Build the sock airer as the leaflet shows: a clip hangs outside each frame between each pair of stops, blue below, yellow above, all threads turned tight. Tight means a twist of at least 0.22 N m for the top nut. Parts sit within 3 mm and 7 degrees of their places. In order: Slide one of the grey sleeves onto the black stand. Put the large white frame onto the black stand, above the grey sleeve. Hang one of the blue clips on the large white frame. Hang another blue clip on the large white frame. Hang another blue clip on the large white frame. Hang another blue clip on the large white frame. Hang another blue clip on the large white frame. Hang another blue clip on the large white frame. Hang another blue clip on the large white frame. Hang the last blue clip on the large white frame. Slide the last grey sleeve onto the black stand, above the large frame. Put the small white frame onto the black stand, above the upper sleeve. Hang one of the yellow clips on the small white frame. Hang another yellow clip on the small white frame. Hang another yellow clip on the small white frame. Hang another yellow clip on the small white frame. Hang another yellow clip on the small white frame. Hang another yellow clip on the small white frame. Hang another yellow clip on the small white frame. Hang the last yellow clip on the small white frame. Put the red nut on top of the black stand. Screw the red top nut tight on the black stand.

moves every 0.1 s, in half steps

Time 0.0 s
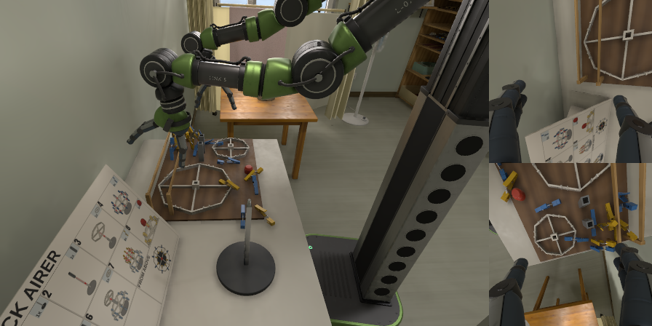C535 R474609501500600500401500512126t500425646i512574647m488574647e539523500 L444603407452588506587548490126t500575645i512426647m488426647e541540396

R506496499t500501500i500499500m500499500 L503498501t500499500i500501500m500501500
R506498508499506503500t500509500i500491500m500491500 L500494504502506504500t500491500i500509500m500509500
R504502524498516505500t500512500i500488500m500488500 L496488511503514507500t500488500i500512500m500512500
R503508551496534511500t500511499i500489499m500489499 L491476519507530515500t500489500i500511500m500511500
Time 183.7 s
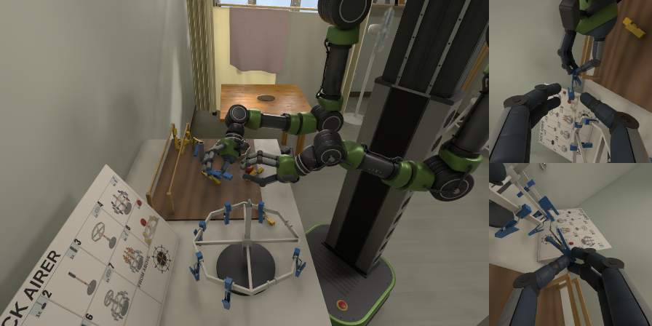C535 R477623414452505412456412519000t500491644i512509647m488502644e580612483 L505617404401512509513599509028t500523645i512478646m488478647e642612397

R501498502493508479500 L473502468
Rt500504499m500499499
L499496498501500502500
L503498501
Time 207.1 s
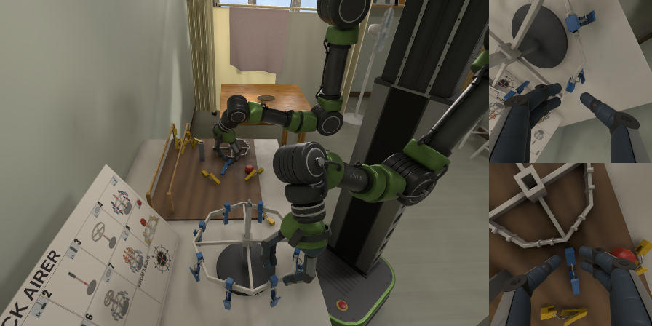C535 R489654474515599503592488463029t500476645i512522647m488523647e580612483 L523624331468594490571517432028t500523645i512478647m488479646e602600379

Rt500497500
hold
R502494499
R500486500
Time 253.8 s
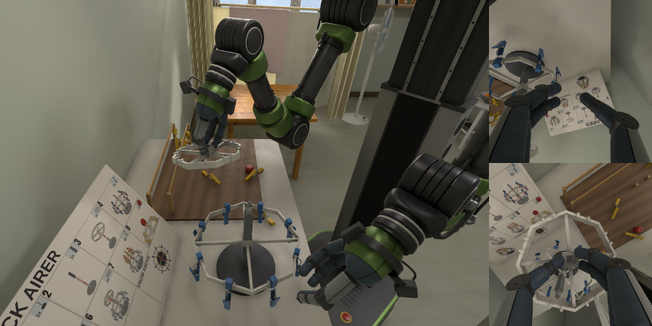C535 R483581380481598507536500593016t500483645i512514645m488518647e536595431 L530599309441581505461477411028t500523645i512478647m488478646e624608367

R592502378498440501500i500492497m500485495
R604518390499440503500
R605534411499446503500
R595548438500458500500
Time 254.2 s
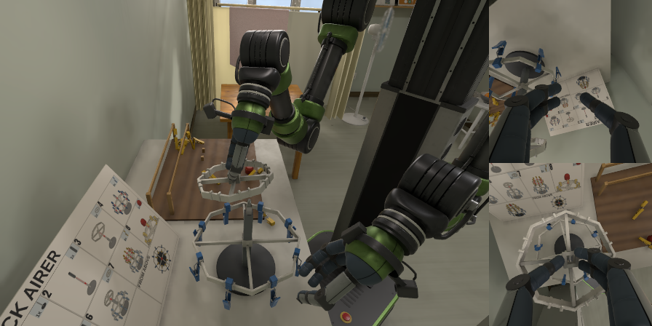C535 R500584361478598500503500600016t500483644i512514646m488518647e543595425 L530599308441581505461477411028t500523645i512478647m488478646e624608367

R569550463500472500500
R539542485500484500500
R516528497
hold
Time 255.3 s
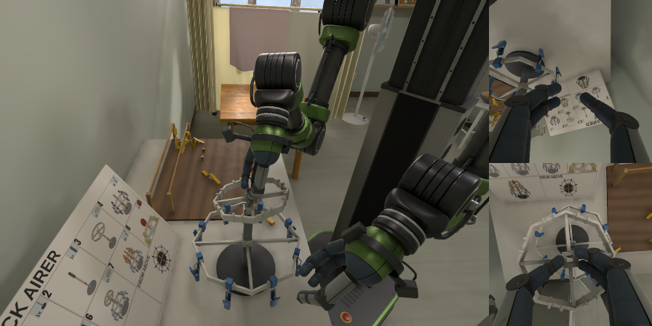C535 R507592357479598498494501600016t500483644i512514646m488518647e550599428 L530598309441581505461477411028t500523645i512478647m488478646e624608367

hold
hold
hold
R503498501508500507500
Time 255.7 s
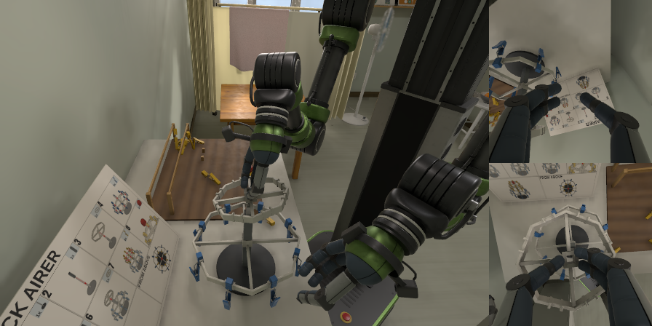C535 R507592358478598498494501600016t500483644i512514646m488518647e550599428 L530599309441581505460477411028t500523645i512478647m488478646e624608367

R504498500513498514500
R506500499522498525500
R508504499525498531500
R508512499522498525500
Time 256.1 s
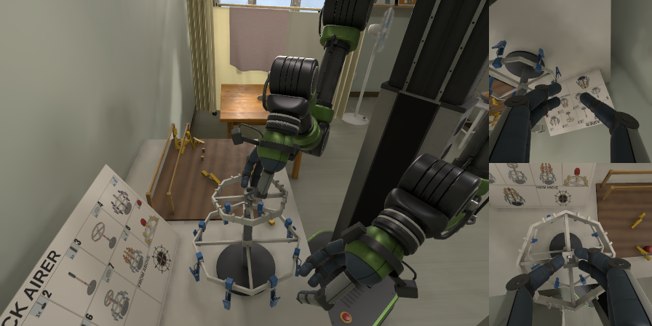C535 R507592358465593510493487599016t500483644i512514646m488518647e552598425 L530599308441581505461477411028t500523645i512478647m488478646e624608367

R504520500514498518500
R501524502i500492498m500484494
R501524502
R501522502
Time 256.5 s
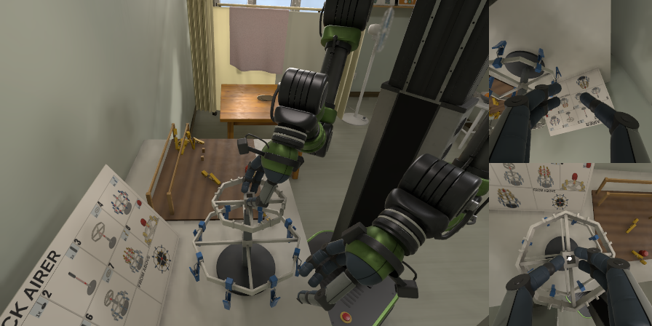C535 R507596357460591514494482598016t500483644i512514646m488518647e555599426 L530599309441581505460477411028t500523645i512478647m488478646e624608367

R501520502
R501518502
R501518502
R502518504
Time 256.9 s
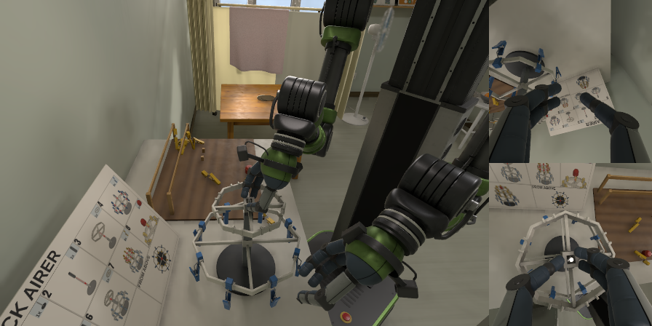C535 R507600357460591514493482598016t500483644i512514646m488518647e556601428 L530599308441581505460477411028t500523645i512478647m488478646e624608367

R502516504
R501512502
R501510502
hold
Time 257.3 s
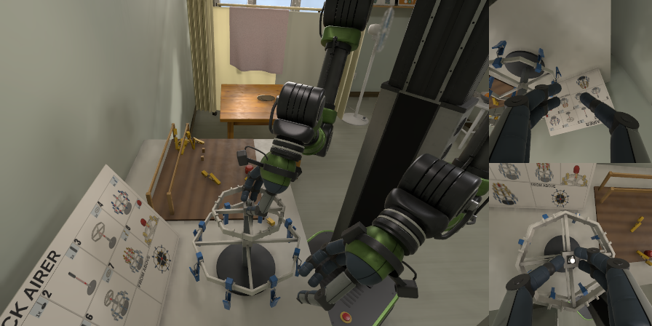C535 R507602357460591513493483598016t500483644i512514646m488518647e557601429 L530599308441581505461477411028t500523645i512478647m488478646e624608367

hold
hold
Rt500507498i500496499m500492497
Rt500501500i500499500m500499500
Rt500498500i500502500m500501500
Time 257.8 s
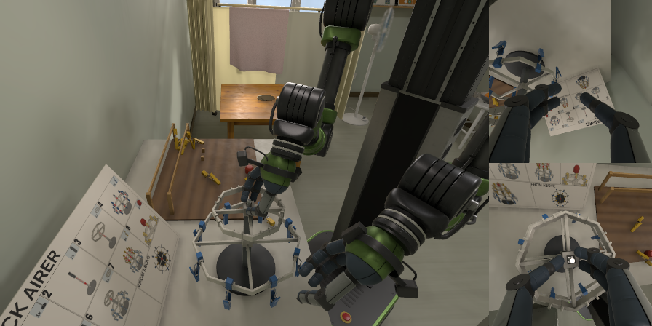C535 R507602357460591513493483598016t500482645i512514646m488518647e557602430 L530599309441581505461477411028t500523645i512478647m488478646e624608367

Rt500497500i500503500m500502500
Rt500496500i500505500m500503500
Rt500492500i500512500m500508499
Rt500488500i500515500m500510499
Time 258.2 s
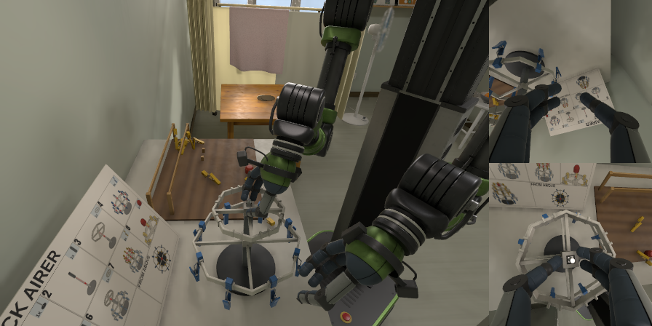C535 R507603357460591513493483598026t500478645i512519646m488522647e557602430 L530599308441581505460477411028t500523645i512478647m488478646e624608367

Rt500487500i500511500
Rt500489501m500504500
Rt500492501
R503496501t500494501
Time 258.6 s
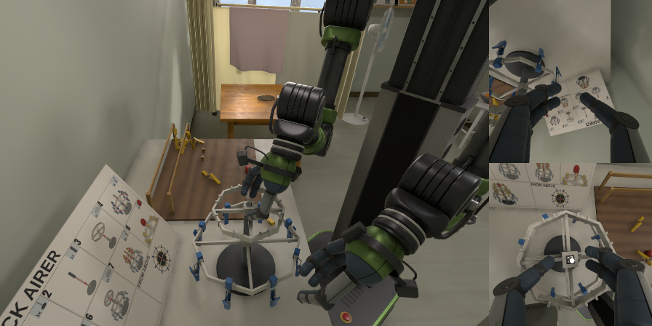C535 R507602357460591513493483598046t500467645i512530646m488530646e557602430 L530598309441581505460477411028t500523645i512478647m488478646e624608367

R508486499
R514472498
R522454499t500501500
R525450517500504500500t500505500
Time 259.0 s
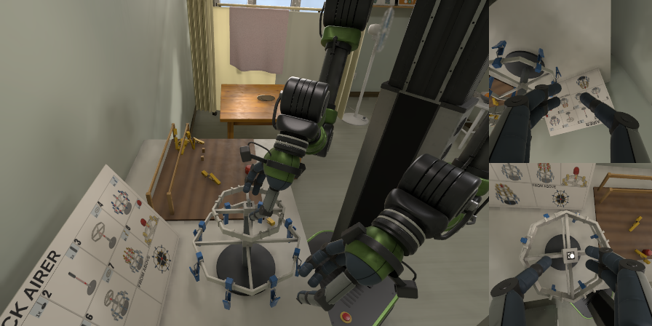C535 R509599357460591513493483598050t500463646i512530646m488530646e557601428 L530599308441581505460477411028t500523645i512478647m488478646e624608367

R525456546501508497500t500506500
R518476584499514494500
R507496618500518489500
R497514640497522488500
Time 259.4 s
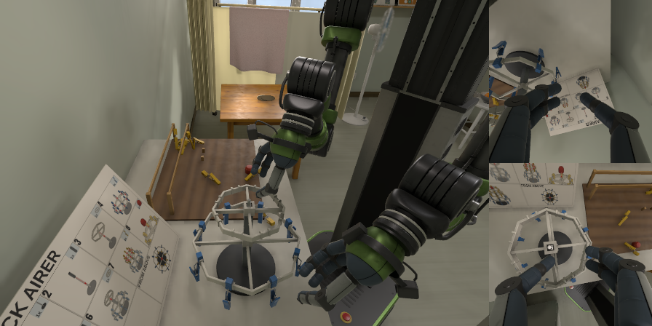C535 R513593368463592515499483599045t500468646i512530646m488530646e557602431 L530599308441581505460477411028t500523645i512478647m488478646e624608367

R489526647496526486500
R483536648496528486500
R476544642495528485500
R470552638493530485500
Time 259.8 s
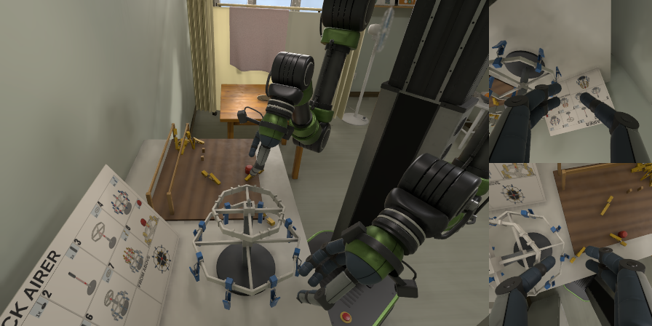C535 R510599393474595517513486598044t500468646i512530646m488530646e560608448 L530598309441581505460477411028t500523645i512478647m488478646e624608367

R463560633492530486500
R456566627490532487500
R448574620490532487500
R443580613488532488500
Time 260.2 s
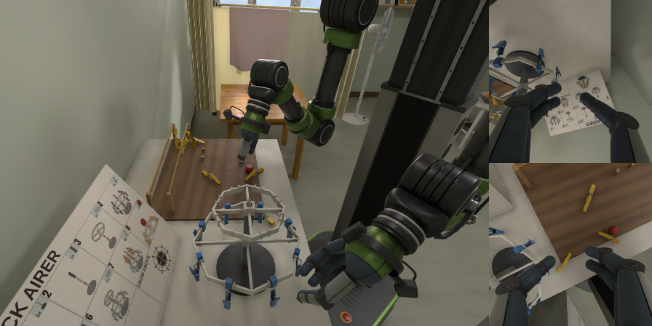C535 R503610416486598515530490595044t500468646i512530646m488530646e567611463 L530598309441581505460477411028t500523645i512478647m488478646e624608367

R437586605489532490500
R434592598487532491500
R428596589486534493500
R425600582486532493500
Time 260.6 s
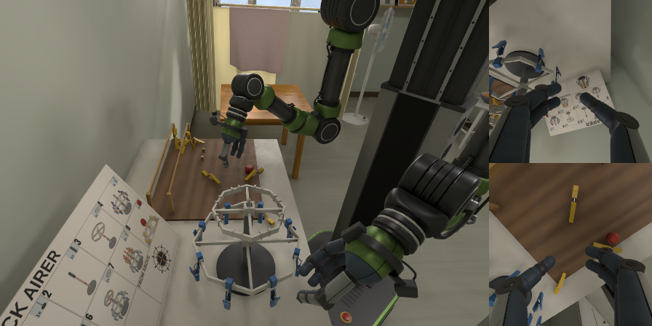C535 R493624431494599510546494589044t500468646i512530646m488530646e574612469 L530598309441581505460477411028t500523645i512478647m488478646e624608366

R424600574486532493500
R430592560487528495500
R443572543490522498500
R461548526494514501500
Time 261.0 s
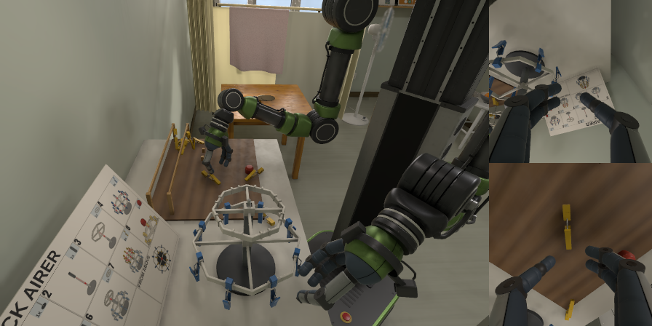C535 R479642444500600501562499578044t500468646i512530646m488530646e572612468 L530598309441581505460477411028t500523645i512478647m488478646e624608366

hold
R495508504
hold
hold
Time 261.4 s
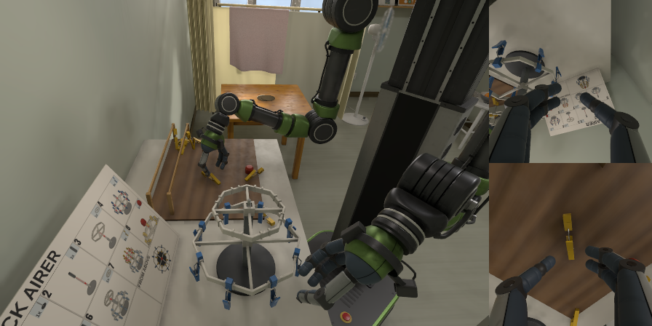C535 R477645445500600499565501576044t500468646i512530646m488530646e571612468 L530598309441581505460477411028t500523645i512478647m488478646e624608367

hold
hold
R501498497
hold
hold
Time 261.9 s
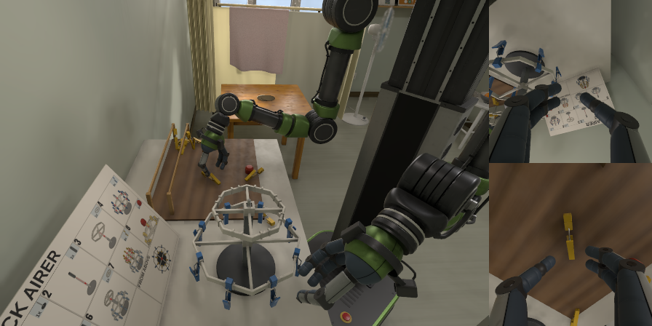C535 R477645445500600500565501576044t500468646i512530646m488530646e571612468 L530598309441581505460477411028t500523645i512478647m488478646e624608367

hold
hold
R501506502502500499500t500505500i500496500m500495500
R501516502
R501530502504500498500t500505500i500496500m500495500
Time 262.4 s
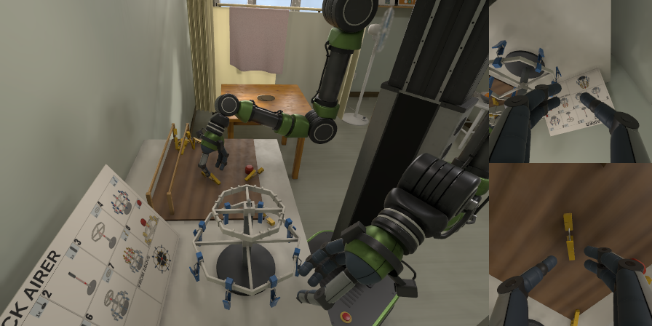C535 R477646445500600500565500576038t500472646i512528646m488527646e571612468 L530598309441581505460477411028t500523645i512478647m488478646e624608367

R502542504t500505500i500496500m500495500
R500546504503500501500i500496500
R501542502i500499500m500499500
R501528502t500507498i500495499m500495499
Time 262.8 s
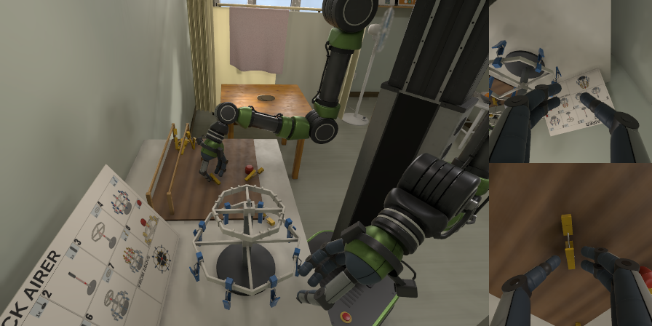C535 R476654445500600502565498576029t500477646i512524646m488522646e572612469 L530598309441581505460477411028t500523645i512478647m488478646e624608367

R503518501t500502499i500499500m500499500
Rt500499500
Ri500500501
hold
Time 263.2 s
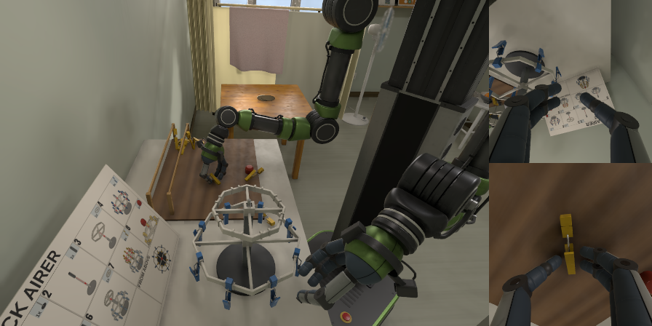C535 R477656446500600502565499576026t500478645i512522646m488521646e573612469 L530598309441581505460477411028t500523645i512478647m488478646e624608367

Rm500501500
hold
Rt500503500i500496500m500496500
Rt500504500i500495500
Rt500504500i500495500m500496500
Rt500504500i500495500m500496500
Rt500504500i500495500m500496500
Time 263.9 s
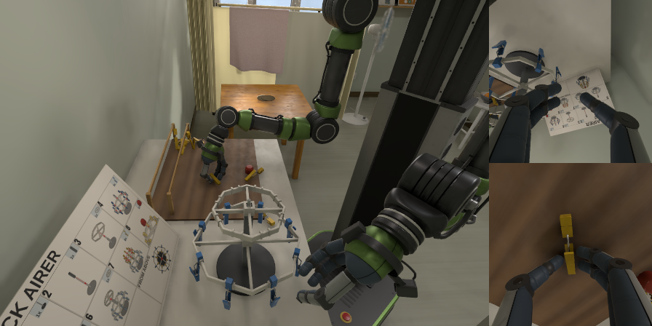C535 R477656446500600502565499576019t500481645i512517647m488518646e573612469 L530598309441581505460477411028t500523645i512478647m488478646e624608367

Rt500504500i500495500m500496500
Rt500504500i500495500m500495500
Rt500504500i500495500m500495500
Rt500504500i500497500m500495500
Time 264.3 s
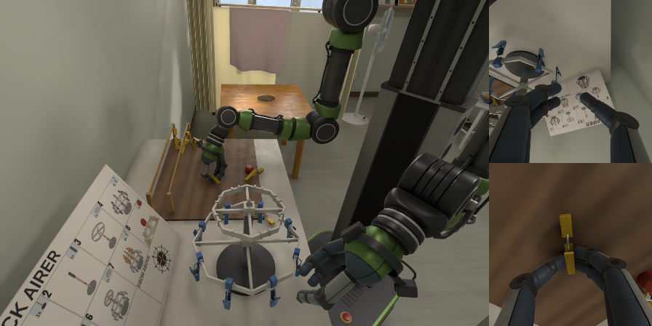C535 R477656446500600502565499576009t500486646i512512647m488512647e573612469 L530598309441581505460477411028t500523645i512478647m488478646e624608367

Rt500501500i500498499m500499500
Rt500504498i500496498m500497498
R500500500t500507496i500493497m500495497
R500498500t500508496i500493497m500494497 L501496502
R500490500i500493497 L499488512509498505500
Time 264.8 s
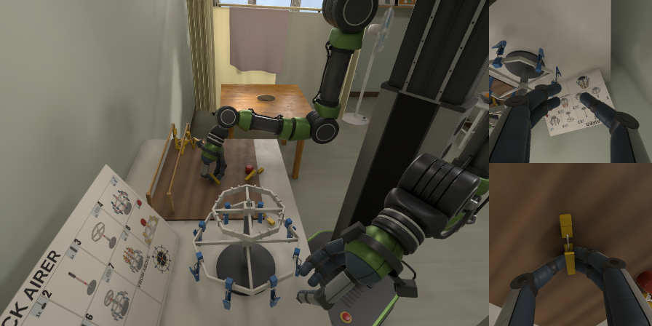C535 R476656445500600502565499576007t500487644i512511647m488512646e573612469 L530598309441581505460477411028t500523645i512478647m488478646e624608366

R503478501m500494498 L496476526521496513500
R503460501t500507498 L491462548540494521500
R503446501 L486452566554492528500
R501436502 L482450578564490530500
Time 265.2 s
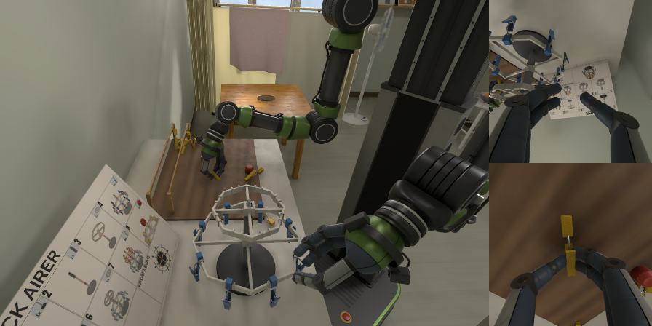C535 R477651445500600502565499576006t500487645i512510646m488512646e572612468 L528593316433572518465491407028t500523645i512478647m488478646e624607366

R500434500500498500500 L482454583570490530500
R502440499503490503500 L481460585573488526500
R505448496505480506500 L481464585574488524500
R507462490511462515500 L479470586574486519500
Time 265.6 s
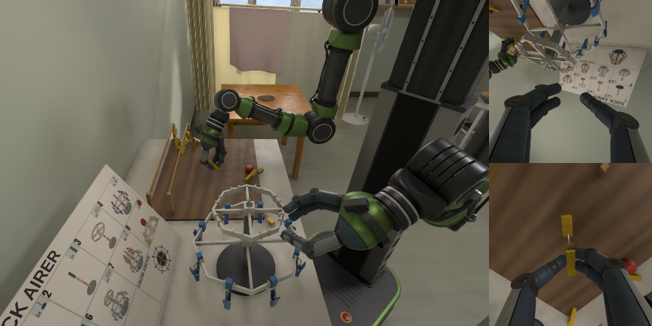C535 R477641445498600503561499579006t500488645i512510646m488512646e570612468 L524585331420547538471526408028t500523645i512478647m488478646e626608368

R508472488513448520500 L480474588575486517500
R509482485516436526500 L480480588576486514500
R509484485514432531500 L480484588577486509500
R509484485513432534500 L480488588577484505500
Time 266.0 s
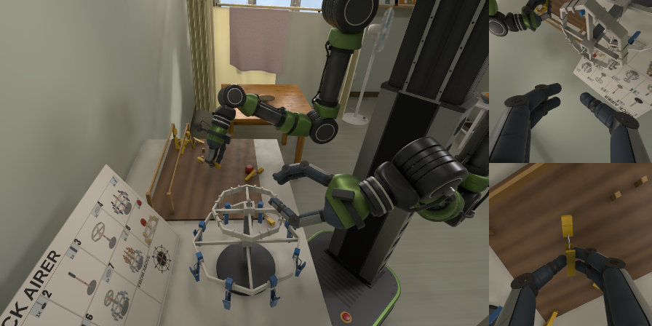C535 R477637443481598509530497595006t500488645i512510646m488512646e573612469 L520581346414520546475562426028t500523645i512478647m488478646e630610373

R509484487511432534500 L479492590575484501500
R509486487509434535500i500495498m500493497 L479498590576482499500
R510486489506434539500 L479502590576482494500
R509486487505436541500 L479508590577482490500
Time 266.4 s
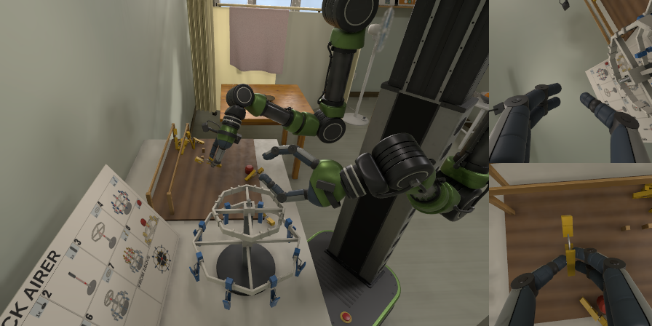C535 R478634440458591502491494599006t500488645i512510646m488512646e580612470 L516580362409500541482589459028t500523645i512478647m488478646e634611379

R510486489504436544500 L479512590575482486500
R508486490503438545500 L479516590573482482500
R508488490499438547500 L479520590572482481500
R507488490498440549500 L479524590573480476500
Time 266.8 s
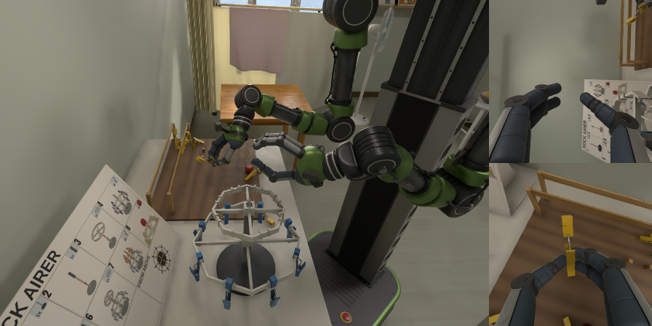C535 R479631438438577484458485589006t500488645i512510646m488511646e588611470 L511582377404493528493600500028t500523645i512478647m488478646e638611382

R507488490497442552500 L479530590571480473500
R506488489496444554500 L479534590569480467500
R508488488494446555500 L479538590566482466500
R506488489495448557500 L479542590564482462500
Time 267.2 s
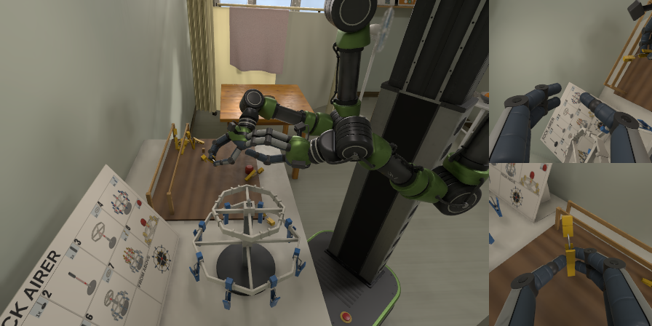C535 R479629435427554459437470571006t500488645i512510646m488511646e594610468 L507588393401502515508591541028t500523645i512478647m488478646e637611384

R507488490493452558500 L479546590563480459500
R505488491492454561500 L479550590561480455500
R506488489491454563500t500507497i500496499 L479554590559480451500
R504490489492456565500 L478560589556480449500
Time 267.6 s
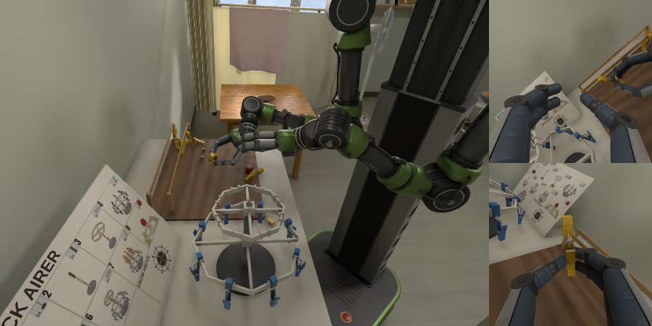C535 R480627433427529438433452556006t500488645i512510646m488511646e594610466 L504596406402520508520569569028t500523645i512478647m488478646e631611386

R503490488490460566500 L479564584551482448500
R504490489490464566500 L483558569542486457500
R503488488489466564500 L488548551529490467500
R505490491491474554500 L496528530518494481500
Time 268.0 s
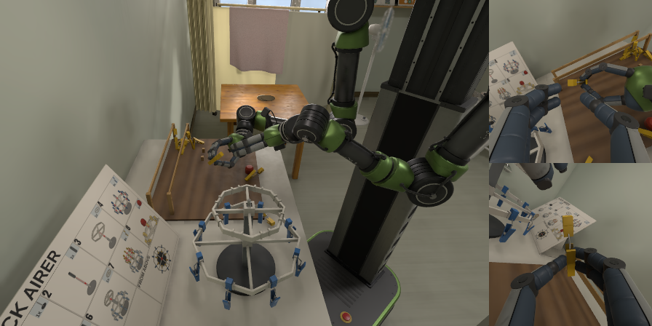C535 R480625431441495420447428544006t500488645i512510646m488511646e589611466 L499608421412547507527537589028t500523645i512478647m488478646e623609388

R503490492495480542500
R505494496495490524500 L503502503
R503496497499496512500
hold
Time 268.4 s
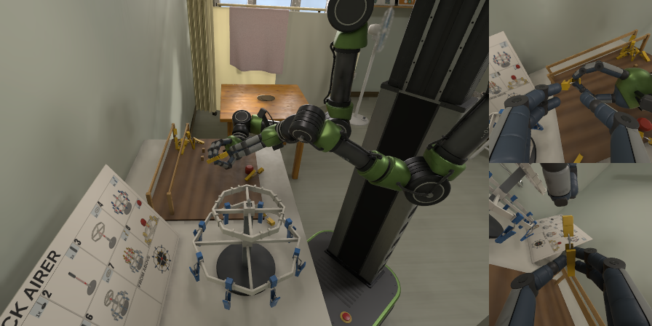C535 R481623430450482415457420542006t500488645i512510646m488511646e585611466 L499610423414550508527532591028t500523645i512478647m488478646e622609389

hold
hold
R503498501 L500496496505502496500
L496494491509504491500
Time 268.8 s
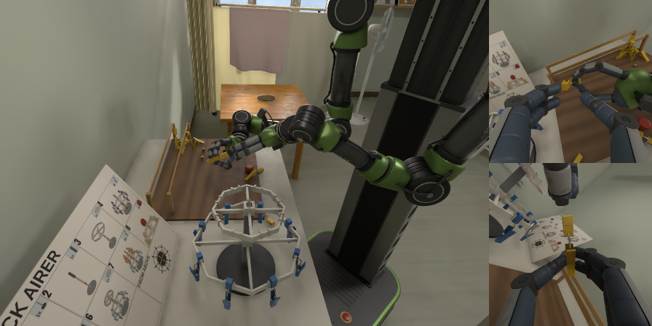C535 R481623430450482415458420542006t500488645i512510646m488511646e585611466 L499610423415551509528531591028t500523645i512478647m488478646e621609389

L487494486518506486500
L481496482520508482500
L476502486519506483500
L473508494512504488500
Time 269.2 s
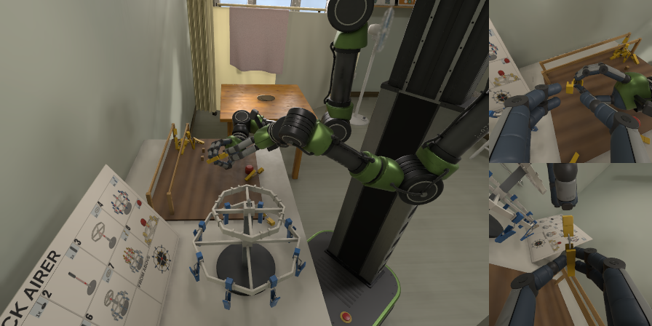C535 R481623430450482415458420542006t500488645i512510646m488511646e585611466 L496610420420557518534519592028t500523645i512478647m488478646e615607387

L477512502
L480514505
L486510504
L490506502
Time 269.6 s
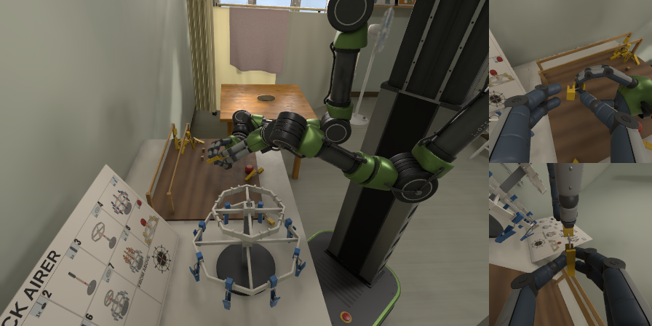C535 R481623430450482415458420542006t500488645i512510646m488511646e585611466 L492612421422559520535516592028t500523645i512478647m488478646e611605387

hold
L500502500
hold
hold
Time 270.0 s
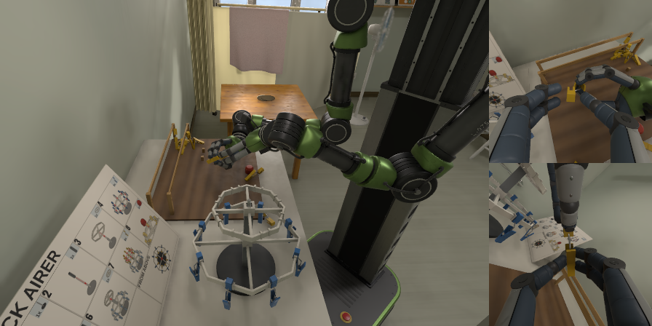C535 R481623430450482415458420542006t500488645i512510646m488511646e585611466 L491613421421559520535516592028t500523645i512478647m488478646e610605387

hold
Lt500496500i500505500m500504500
Li500506500m500505500
Lt500496500
Lt500496500i500506500m500505500
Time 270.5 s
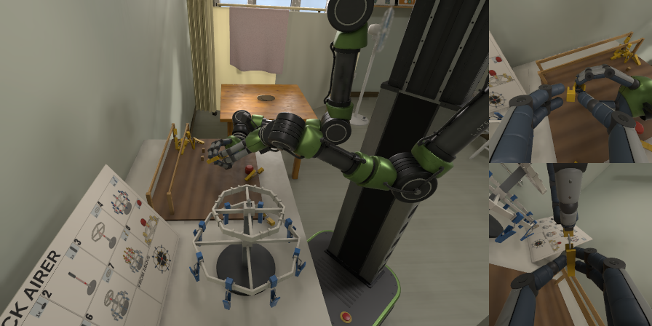C535 R481623430450482415458420542006t500488645i512510646m488511646e585611466 L491613421421559520535516592020t500519645i512483647m488482646e610605387

Lt500496500i500506500m500505500
Lt500496500i500506500m500505500
Lt500496500i500506499m500505500
Lt500496500i500506499m500505500
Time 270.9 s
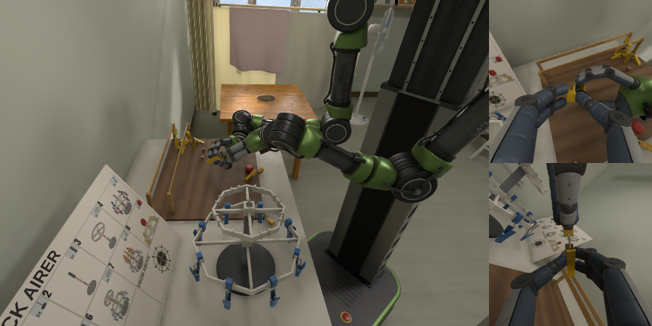C535 R481623430450482415458420542006t500488645i512510646m488511646e585611466 L491613421421559520535516592009t500515645i512489647m488488647e610605387

Lt500501500i500501499m500505500
Lm500505500
Lt500497499i500503499m500501499
Lt500493498i500505499m500501499
